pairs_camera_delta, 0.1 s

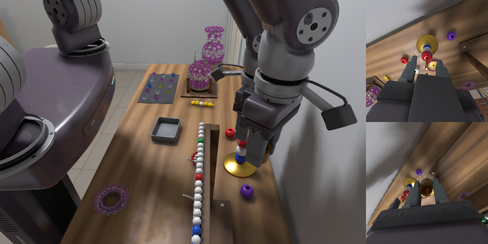R 138 53 404, 2 78 62, -72 44 -54, 31. L 158 17 562, 1 78 63, -61 50 -61, 50. Base. Camera 501, -2 -78 -62

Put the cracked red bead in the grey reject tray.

R: position x=+0 y=-1 z=+0 grip=-10 | L: position x=+0 y=+7 z=+6 rotation rx=-0.3 ry=+0.3 rz=-0.4 | base forward=+0 left=+0 turn_left=+0.0
